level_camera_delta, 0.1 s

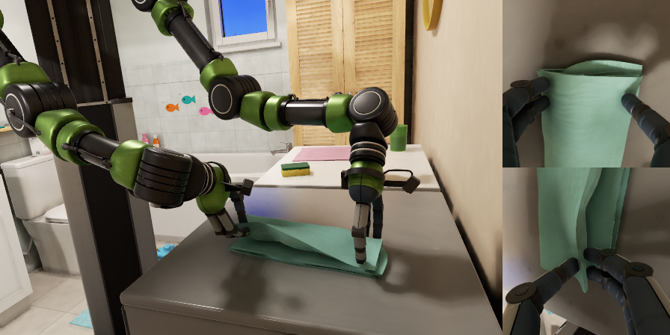R -48 286 661, 34 85 40, -28 50 -82, 4, tips 0 -15 147, 12 6 148, -12 6 147. L 183 309 596, -1 100 0, -47 0 -88, 78, tips 0 48 145, 12 -47 147, -12 -47 147. Camera 1191, -2 25 97, 100 9 0

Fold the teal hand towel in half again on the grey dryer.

R499501499498500503496t500505497i500499498m500500499 L500500500500500500499t500500500i500500500
